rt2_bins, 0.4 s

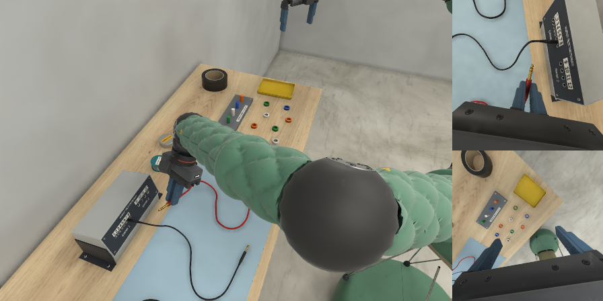R 794 128 339, 0 0 -100, 0 -100 0, 110. L 513 755 94, -13 41 -90, 96 29 0, 10. Camera -4 910 795, 60 -38 -70, -52 -85 1

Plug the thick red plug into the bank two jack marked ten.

0 128 128 128 128 128 128 0 125 131 134 120 126 71 255
